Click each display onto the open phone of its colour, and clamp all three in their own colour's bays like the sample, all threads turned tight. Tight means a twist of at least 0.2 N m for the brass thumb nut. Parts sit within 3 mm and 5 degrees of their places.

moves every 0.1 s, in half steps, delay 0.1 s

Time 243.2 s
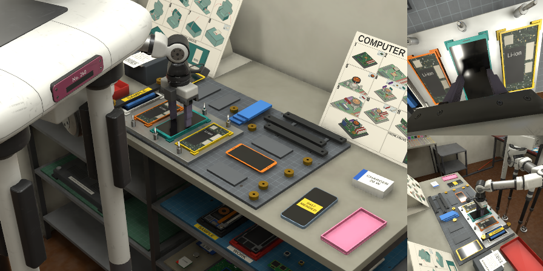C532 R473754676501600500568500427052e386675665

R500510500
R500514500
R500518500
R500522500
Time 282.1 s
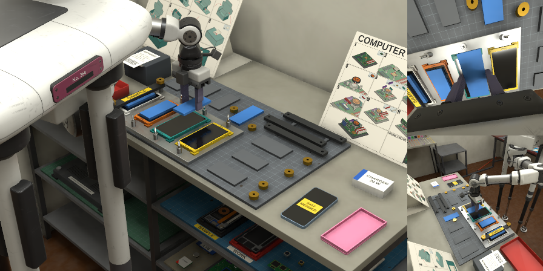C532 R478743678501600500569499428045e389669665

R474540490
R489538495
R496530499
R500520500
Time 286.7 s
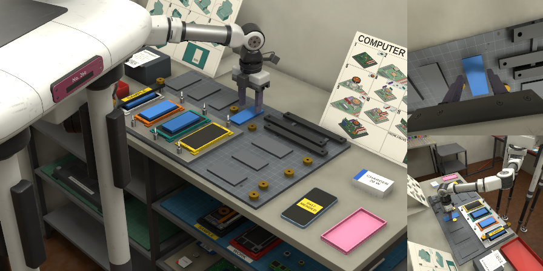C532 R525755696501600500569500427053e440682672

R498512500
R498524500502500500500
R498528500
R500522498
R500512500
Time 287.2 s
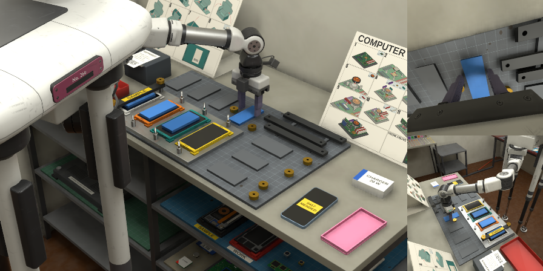C532 R525759696500600501569500427053e440683672

hold
hold
R500500500500500500496
hold
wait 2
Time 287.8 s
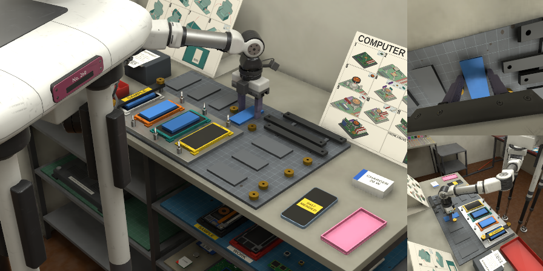C532 R525760696501600501569501427053e440684672

R500500500500500500496
hold
R500500500500500500496
hold
R500500500500500500496
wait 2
R500486500
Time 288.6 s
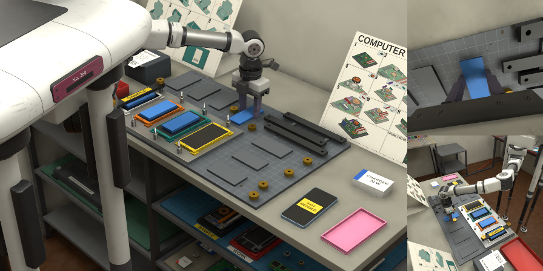C532 R525760696500600501569501427045e440684672

R500470500
R500444500
R497430495
R479426477
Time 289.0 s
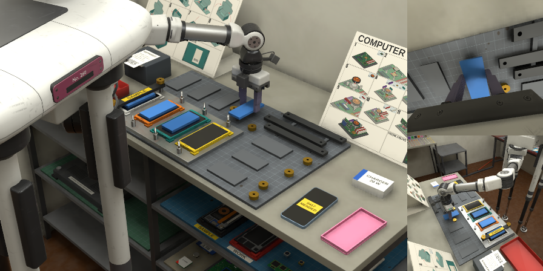C532 R525751695501600501569501427045e439679672

R456438453
R436464432e421470502
R426486421
R421500416
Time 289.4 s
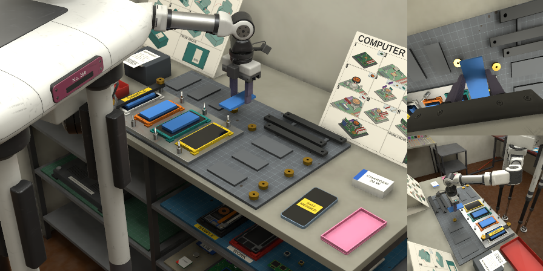C532 R516743685501600502569501427045e429673672

R421500416
R426500419
R433504425
R445516438
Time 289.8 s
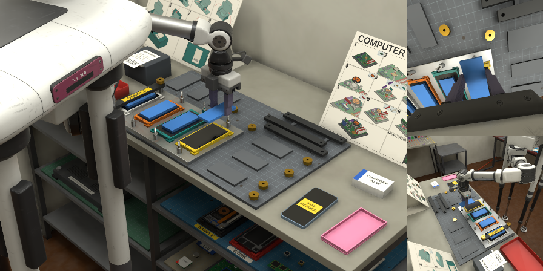C532 R501742669501600502569501427045e413669671

R458530453
R476540472
R489542487
R497532495
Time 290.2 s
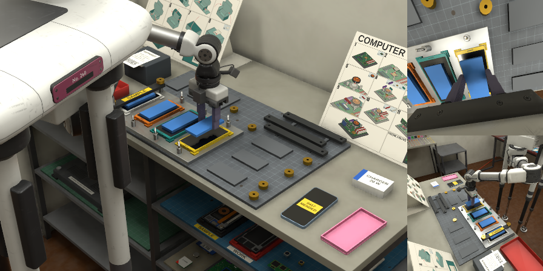C532 R493749661500600501569501427045e406669670

R500522498
R500510500
hold
hold
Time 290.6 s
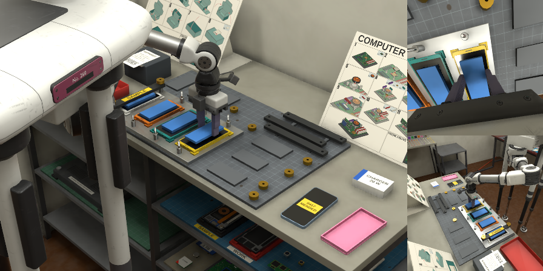C532 R493753661500600501569501427045e406672671

hold
R500506500
R500512502498498501500
R500514500
R500510500
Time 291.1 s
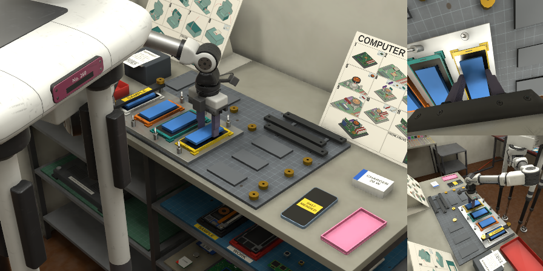C532 R493754661500600500569500428045e407673671

hold
hold
R500500500500500500510
R500500500500500500508
hold
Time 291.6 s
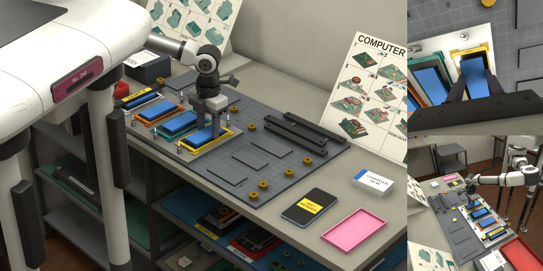C532 R493755661500600501569500428045e407673671

hold
hold
hold
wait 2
R500488500
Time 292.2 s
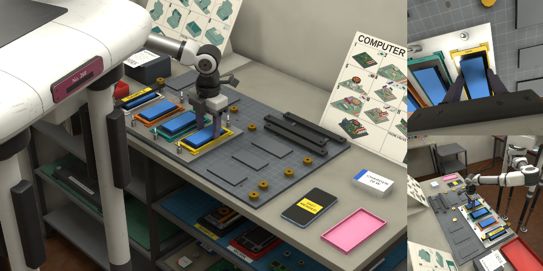C532 R493755661500600500569500428053e407673671

R500472500500502500496
R508454502
R518444502500504500500
R538456503500518500500
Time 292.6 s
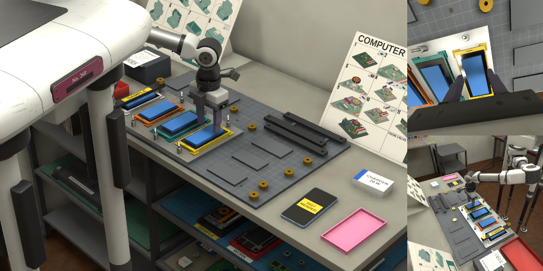C532 R495747661500600500568500427049e407669670

R556474505500532500496
R570490506500540500500
R576496507500542500496
R579500506500542500500
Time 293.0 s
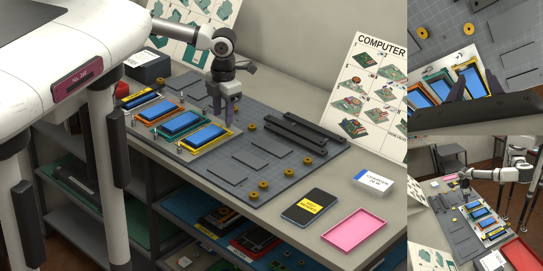C532 R506743662500600500551500414041e416669671

R581502506500542498496
R581502506500542498500
R580500508500542500496
R578500508500540500500
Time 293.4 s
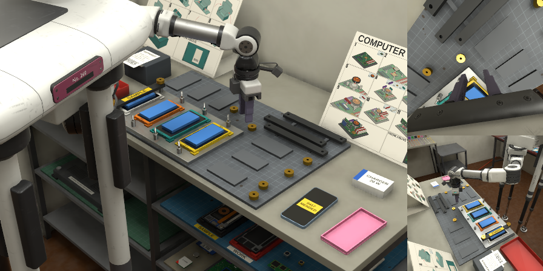C532 R522743663500600500524500403033e431672672

R581500506500540498500
R579500506500542498500
R581500506500542498500
R581502506500542500500
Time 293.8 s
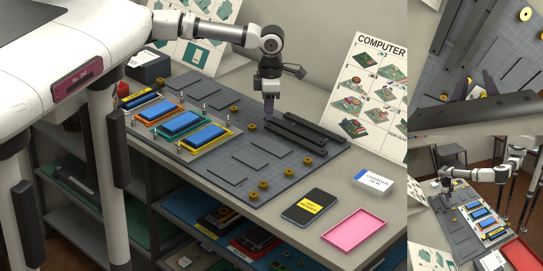C532 R538743665500600500495500400033e447675670

R581502506502542500500
R578500508502542499500
R578500508500540498500
R580500508500540498500
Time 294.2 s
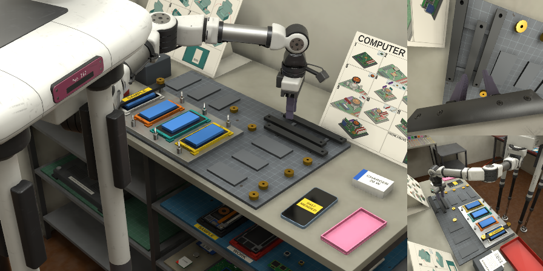C532 R554743666500600500466500406033e462679664

R579502506500542498500
R570510506502542499500
R558522505502540500500
R538536503502534500500
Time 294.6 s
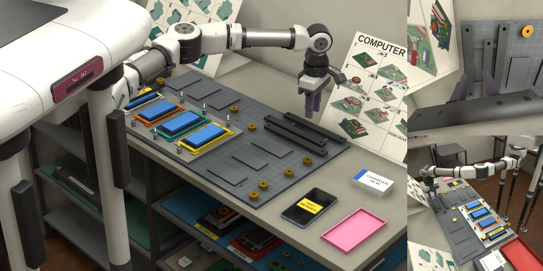C532 R570746668500600500438500421033e481683653

R520540501500526498500
R506536501500516498500
R501522502500510500500
R500512500
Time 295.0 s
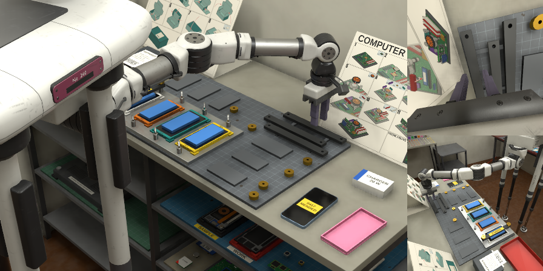C532 R573752668500600500428500431033e485687650

hold
hold
hold
R502510500
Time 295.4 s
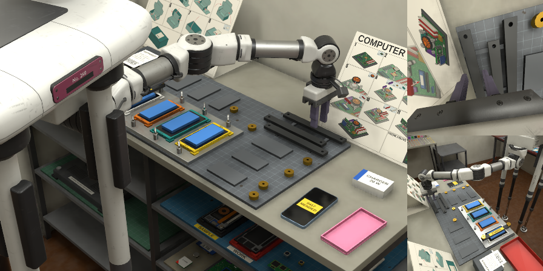C532 R573753668500600500428500431033e485688650

R502520500500500498500
R502524500
R500520500
R500516498
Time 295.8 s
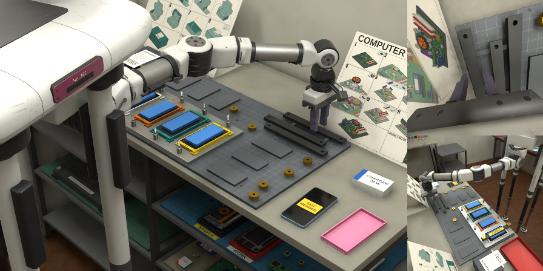C532 R573756668501600500428501431033e484689650

R500512498
R500506500
hold
R500500502500500500493
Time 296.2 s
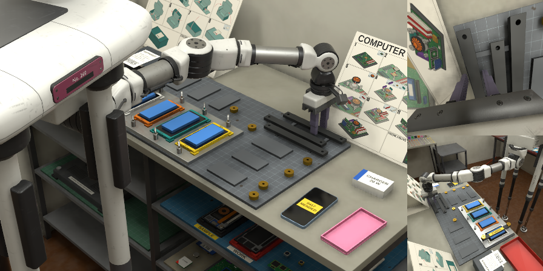C532 R573758668501600500428501431033e485691650

R500500500
hold
hold
R500500500500500500493
hold
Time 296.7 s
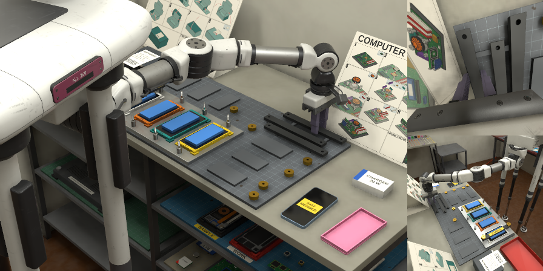C532 R573758668501600500428501431023e485691650

R500500500500500500493
hold
R500500500500500500493
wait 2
R500488500
R500472500
R498444501
R494428501498498500500
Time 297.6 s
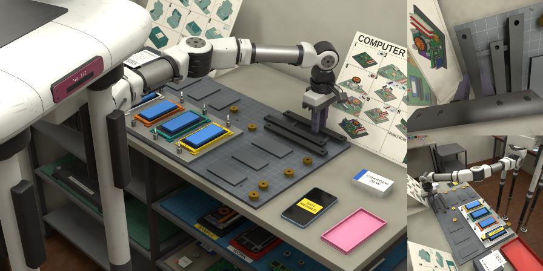C532 R573756668501600501428501431023e484689650

R477430503498490500500
R457450507500480500500
R437474508500470502500
R422490509500464502500
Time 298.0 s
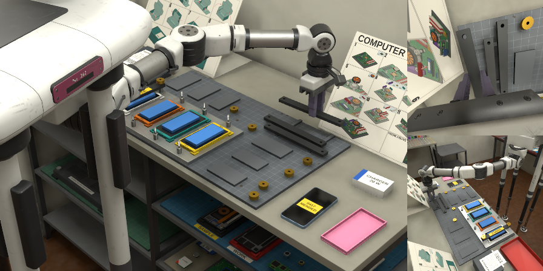C532 R567743669502600501434501425023e475681657

R414498509500460500500
R413500511500460500500
R413500511498460500500
R413500511498460500500
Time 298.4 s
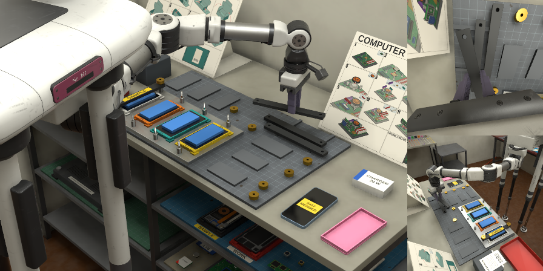C532 R550742670502600501457502410023e458678666

R413500511500458500500
R413500511500458502500
R414500509500460502500
R413500511500460502500
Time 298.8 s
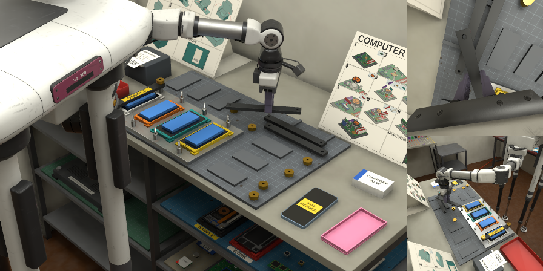C532 R533742672502600501485501401023e440675671

R413500511500460500500
R413500511500460500500
R413500511500460500500e413496502
R413500511500460502500e414496499
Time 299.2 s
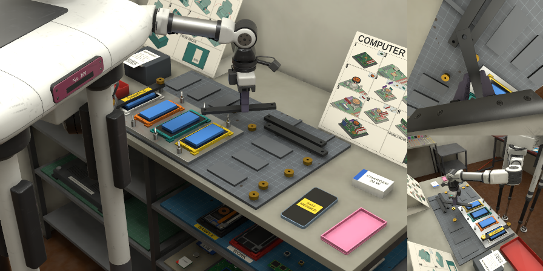C532 R517743674502600502510502400023e427673672

R413500511498460501500e417492493
R414500509498460501500
R413500511500460500500
R415500511500460500500
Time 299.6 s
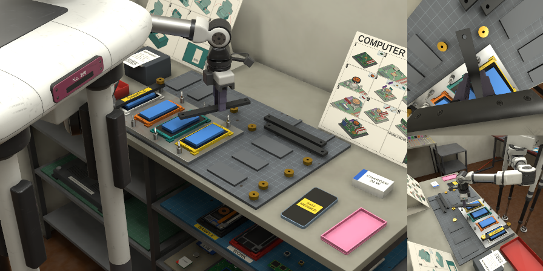C532 R500743676501600501537501407023e410671671

R418500510500462500500
R424502509500464502500
R437506508500470502500
R452512505500476500500
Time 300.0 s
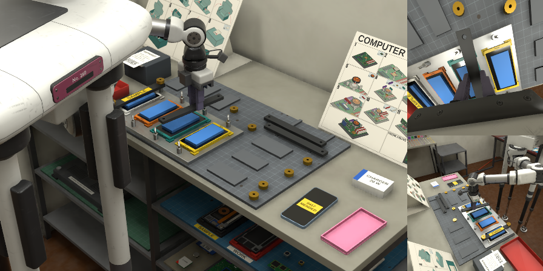C532 R481743678501600502563501422023e392669666

R472516504
R487516501500496500500
hold
R500504500
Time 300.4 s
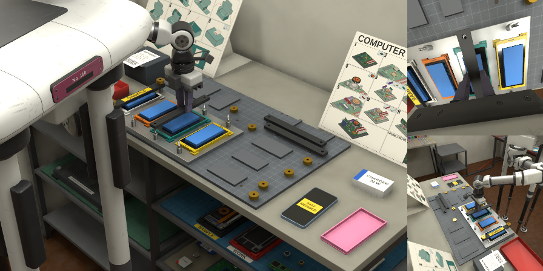C532 R476746679501600502569501427023e389669665

hold
hold
R498502500500500502500
R498506501
R498508501
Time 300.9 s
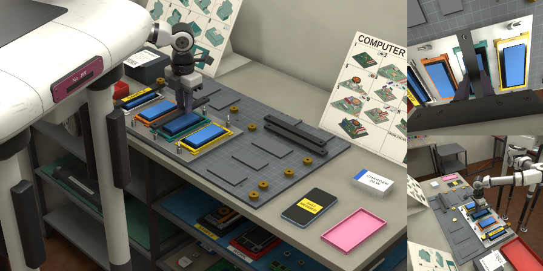C532 R476747679500600502569501428023e389670665

R500510500
R500510500
R500514500
R500516500
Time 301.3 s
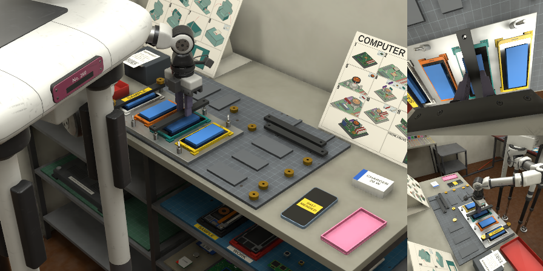C532 R476749679500600502569501427023e389670665

R500518498
R500516498
R500514500
hold
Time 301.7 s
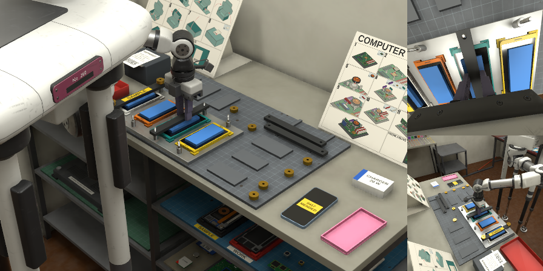C532 R476752679500600501569501428023e389672666

hold
hold
R500502500500502500510
R500502500500502500508
hold
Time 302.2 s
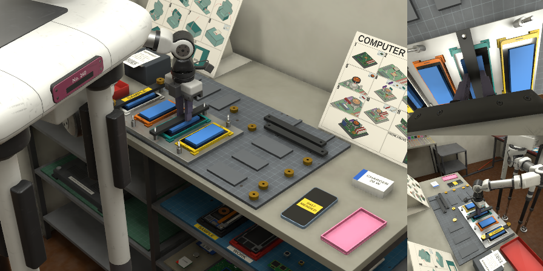C532 R476753679499600501569501427024e390673666

hold
hold
hold
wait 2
R500488500
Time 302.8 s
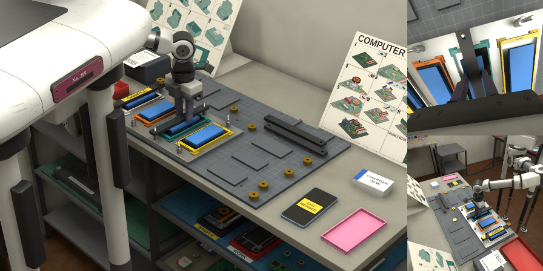C532 R476753679499600501568501427031e390673666

R502474500502500500497
R513460499502502500500
R524456495502508500500
R543466492502522500500
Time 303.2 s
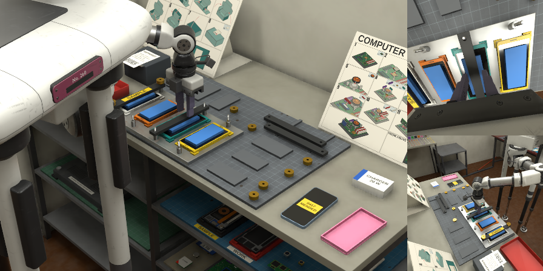C532 R478746679499600502567502426028e391669666

R560482491503534503500
R573494488505540503500
R579498488508540502500
R579500486508540502500
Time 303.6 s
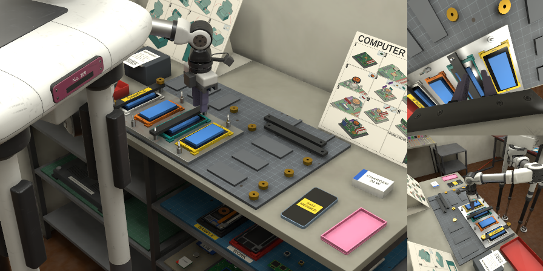C532 R490744677498600505549505413028e401668668

R579500486508542502500
R579500486505542503500
R579500486506540501500
R581500486506540501500
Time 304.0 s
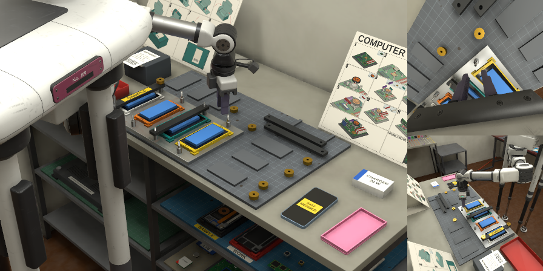C532 R506743674499599510522510403028e416669671

R581500486508542502500
R581500486506542499500
R581500488507540497500
R581500488507540497500
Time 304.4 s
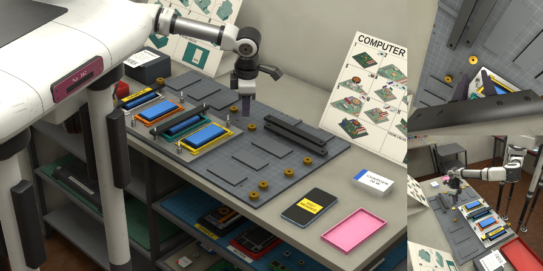C532 R522743671502599515493515401028e432670671

R581500486507540497500
R582500484507542497500
R582500484507542496500
R583500486507540496500
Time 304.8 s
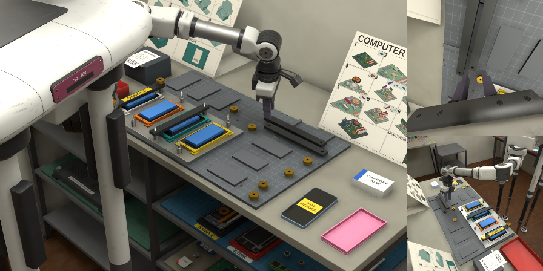C532 R539743668507598518465519408028e445672670

R581502486505540497500
R571512488505540497500
R558524489507538497500
R538534495505532495500
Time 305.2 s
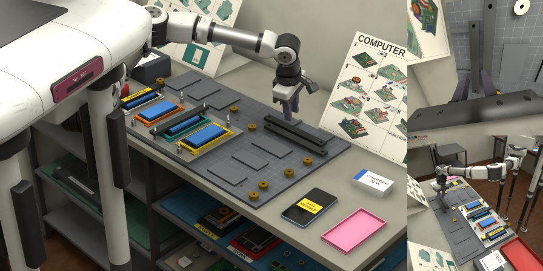C532 R554745666515597519442524422028e456675666

R522540495503526497500
R506534499503516497500
R502524499500510498500
hold
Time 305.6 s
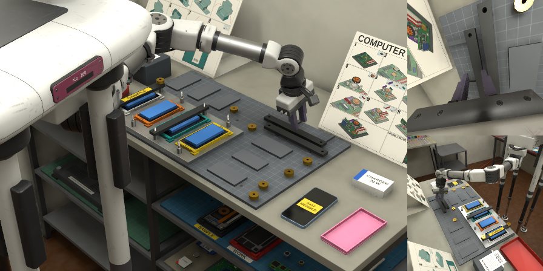C532 R558752665519596519431527433028e459679666

R500504500
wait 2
R502506500502500500500
R502514499502500499500
R502514499
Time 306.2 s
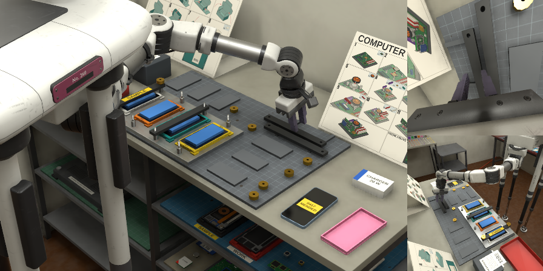C532 R558753665520596518430527434028e459680666

R500510500
hold
R499502498
R497500497
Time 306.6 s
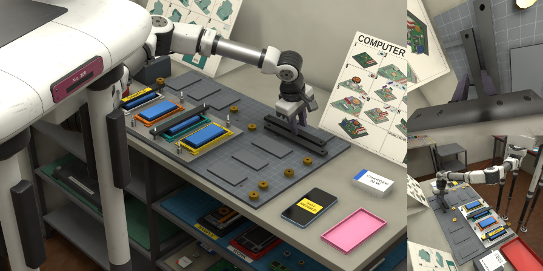C532 R559755665520596519430528434028e459681666

R497500497499500504500
R498502500492500508500
R500504500487500513500
R502506500484500517500
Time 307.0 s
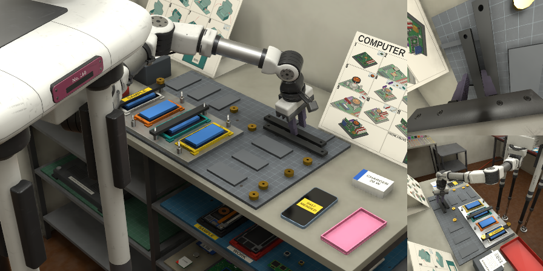C532 R558755664518597517429525434028e460682666

R502506499483502519500
R502504500483500519500
R502504500484500517500
R500508500489500512500
